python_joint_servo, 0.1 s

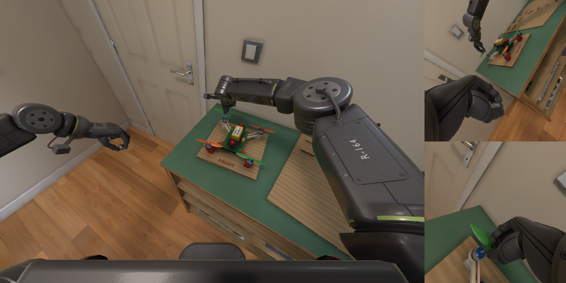R joints 97 8 -117 58 71 -59 77, 697 -64 123, 1 -3 -100, 96 -26 2, 9, tips 13 28 104, 20 51 105, 5 50 105, -9 36 47, -18 35 43. L joints 112 88 -114 117 106 -54 -28, 433 319 173, 1 0 -100, -63 78 0, 10, tips 12 -29 105, 20 -50 105, 5 -52 105, -8 -36 47, -18 -35 43. Torso joints 757. Base. Head 0 50. Camera 131 2 563, 64 0 -77, 0 -100 0
right.servo_j([1.687, 0.136, -2.043, 1.006, 1.231, -1.024, 1.347])
right.gripper.move(0.009)
right.move_thumb(0.013, 0.028, 0.104)
right.move_index(0.020, 0.051, 0.105)
right.move_middle(0.005, 0.050, 0.105)
right.move_ring(-0.009, 0.036, 0.047)
right.move_little(-0.018, 0.035, 0.043)
left.servo_j([1.963, 1.539, -1.993, 2.046, 1.846, -0.942, -0.486])
left.gripper.move(0.010)
left.move_thumb(0.012, -0.029, 0.105)
left.move_index(0.020, -0.050, 0.105)
left.move_middle(0.005, -0.052, 0.105)
left.move_ring(-0.008, -0.036, 0.047)
left.move_little(-0.018, -0.035, 0.043)
torso.move(0.757)
base.move(0.000, 0.000, 0.000)
head.move(0.002, 0.871)

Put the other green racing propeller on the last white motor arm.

right.servo_j([1.681, 0.136, -2.046, 1.007, 1.221, -1.019, 1.358])
right.gripper.move(0.000)
right.move_thumb(0.013, 0.038, 0.101)
right.move_index(0.019, 0.046, 0.104)
right.move_middle(0.005, 0.045, 0.103)
right.move_ring(-0.009, 0.035, 0.047)
left.servo_j([1.962, 1.539, -1.994, 2.044, 1.848, -0.942, -0.489])
left.gripper.move(0.000)
left.move_thumb(0.012, -0.037, 0.102)
left.move_index(0.019, -0.046, 0.104)
left.move_middle(0.005, -0.047, 0.103)
